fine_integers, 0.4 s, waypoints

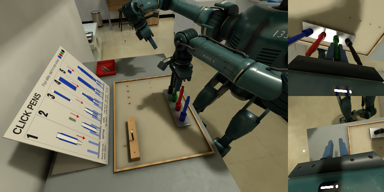R 334 -364 180, -51 14 -85, 29 96 -1, 20. L 398 -95 108, 1 0 -100, -35 -94 0, 13. Base. Camera 737 210 503, -34 -61 -72, -85 52 -3
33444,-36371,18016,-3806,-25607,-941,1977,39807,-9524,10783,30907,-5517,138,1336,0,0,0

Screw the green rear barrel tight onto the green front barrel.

33441,-36376,18020,-3805,-25607,-940,1977,39807,-9523,10787,30932,-5382,136,2727,0,-1,-1
